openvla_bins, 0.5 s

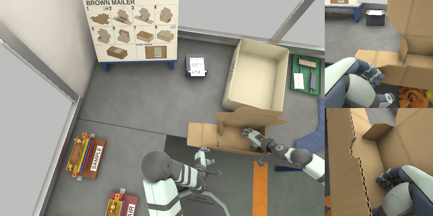R 435 167 991, 1 32 95, -51 -81 28, 59, tips 13 3 104, 17 74 105, 3 76 105, -10 76 102. L 230 228 931, 70 5 71, 39 81 -43, 28, tips 13 -19 104, 18 -60 105, 3 -59 105, -10 -60 102. Base. Camera 1827, 0 -33 -94

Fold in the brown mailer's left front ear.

127 128 128 128 128 128 179 127 124 128 128 131 128 128 128 128 128 128 128 136 107 137 135 139 152 89 128 128 128 128 128 128 128 128 128 128 128 128 128 128 128
